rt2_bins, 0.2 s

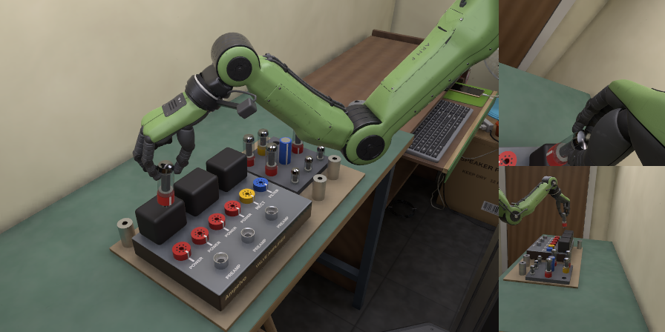R 655 -168 234, 14 -12 -98, 98 14 12, 21, tips 15 29 124, 24 64 125, 6 65 125, -10 43 56. Base. Camera 635 435 653, -17 -80 -58, -98 21 -1

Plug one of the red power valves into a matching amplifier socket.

0 124 151 123 132 145 140 239 128 128 128 128 128 128 128 128 128 128 128 128 128 128 128
